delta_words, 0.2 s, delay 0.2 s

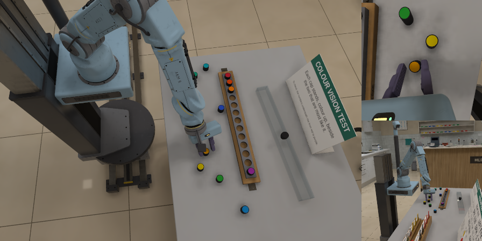R 59 812 263, 24 81 -54, -91 0 -41, 33. Base. Camera 837, -1 91 42, 100 2 0

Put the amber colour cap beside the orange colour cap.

R right 0 close 33 B500500500
